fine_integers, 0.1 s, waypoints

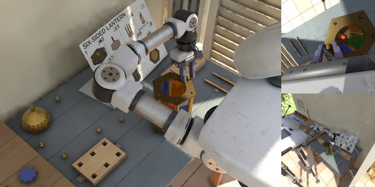R 517 -284 203, -20 6 -98, 29 96 0, 30. Base. Camera 74 600 1123, 41 -56 -72, -80 -60 1
51712,-28442,20290,-4239,-29018,-408,2991,0,0,0

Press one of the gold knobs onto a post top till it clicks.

51720,-28435,20366,-4236,-29017,-425,3184,-68,0,1
